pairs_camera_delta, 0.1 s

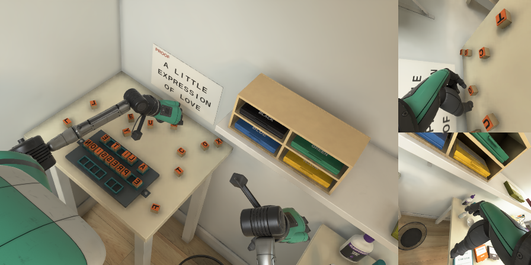R 170 236 858, -13 62 77, 87 -30 39, 96, tips 15 -12 123, 21 106 124, 4 106 125, -13 107 122, -28 104 102. L -101 -40 1325, -6 12 99, -98 -17 -4, 22, tips 15 -21 124, 15 -73 126, 6 -43 74, -10 -40 66, -22 -39 59. Base. Camera 1060, 13 -62 -77

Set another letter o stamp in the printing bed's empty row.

R: position x=+0 y=+0 z=+0 | L: position x=+13 y=+2 z=+11 rotation rx=+3.5 ry=-0.1 rz=-1.4 thumb thumb_x=+0 thumb_y=+0 thumb_z=+0 index index_x=+0 index_y=+1 index_z=+0 middle middle_x=+0 middle_y=+0 middle_z=+0 ring ring_x=+0 ring_y=+0 ring_z=+0 little little_x=+1 little_y=+0 little_z=+0 | base forward=+0 left=+0 turn_left=+0.0
